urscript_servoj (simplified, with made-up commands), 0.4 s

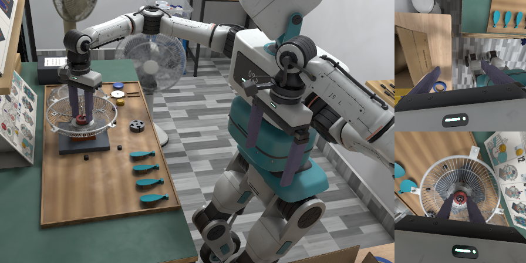R joints 96 44 -95 73 -86 90 167, 561 -318 103, 1 0 -100, 66 -75 1, 41. L joints 137 67 -93 123 129 -112 64, 281 279 307, 0 0 -100, 0 -100 0, 128. Torso joints 335. Base. Camera 788 803 865, -42 -70 -58, -89 45 10
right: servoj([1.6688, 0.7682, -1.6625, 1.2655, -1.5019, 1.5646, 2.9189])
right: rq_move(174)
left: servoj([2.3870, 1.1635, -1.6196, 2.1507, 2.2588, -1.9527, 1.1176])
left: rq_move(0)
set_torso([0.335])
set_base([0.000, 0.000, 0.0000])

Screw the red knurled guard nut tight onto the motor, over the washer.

right: servoj([1.6683, 0.7675, -1.6628, 1.2642, -1.5008, 1.5668, 2.9159])
right: rq_move(144)
set_base([0.000, 0.000, -0.0001])
